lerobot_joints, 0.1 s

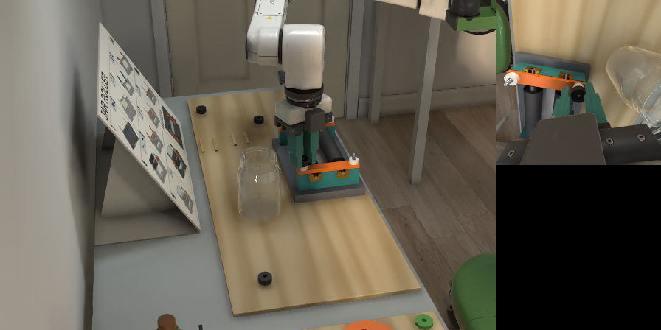R joints 31 96 -96 110 -86 82 142, 704 168 95, 0 0 -100, 90 44 0, 22. Torso joints 325. Base. Camera 884 1283 796, -6 -84 -54, -100 8 -3
{"j1.pos": 30.7, "j2.pos": 96.3, "j3.pos": -96.2, "j4.pos": 109.9, "j5.pos": -86.0, "j6.pos": 82.1, "j7.pos": 142.3, "grip.pos": 23, "t1.pos": 325.1, "forward.pos": 0.0, "left.pos": 0.0, "turn_left.pos": 0.0}

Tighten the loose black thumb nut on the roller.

{"j1.pos": 30.7, "j2.pos": 97.0, "j3.pos": -96.9, "j4.pos": 109.9, "j5.pos": -85.5, "j6.pos": 81.2, "j7.pos": 164.6, "grip.pos": 14, "t1.pos": 325.1, "forward.pos": 0.2, "left.pos": 0.2, "turn_left.pos": 0.0}
